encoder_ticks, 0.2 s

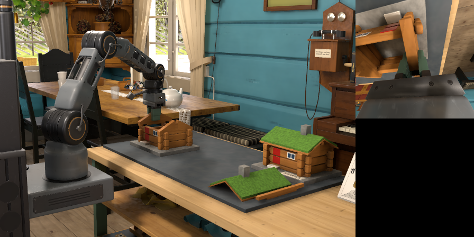R joints -22 28 89 0 63 22, 520 183 126, 0 0 -100, 1 100 0, 18. Torso joints 447. Base. Camera -503 -1430 487, 57 80 -19, 82 -58 0
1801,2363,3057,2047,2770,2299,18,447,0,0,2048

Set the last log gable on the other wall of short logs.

1801,2369,3064,2047,2757,2299,0,447,0,0,2048
